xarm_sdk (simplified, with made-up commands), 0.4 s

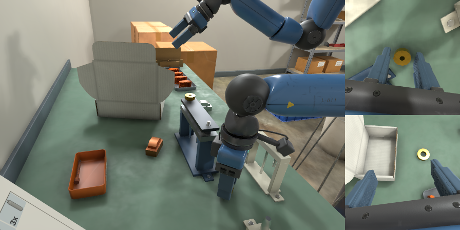R 608 -298 252, 72 -6 -69, 8 -98 17, 94. L 499 188 22, 0 0 -100, 49 87 0, 42. Base. Camera 646 540 399, -4 -87 -49, -100 3 3
right.set_servo_cartesian([607.8, -298.4, 252.3, 165.9, -44.4, 14.6])
right.set_gripper_position(850)
left.set_servo_cartesian([499.3, 188.1, 21.8, -179.9, 0.1, 150.6])
left.set_gripper_position(375)
base.move(0.0, 0.0, 0.0)

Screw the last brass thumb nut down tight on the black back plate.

left.set_servo_cartesian([499.5, 188.1, 15.6, -179.9, 0.1, 150.5])
left.set_gripper_position(372)
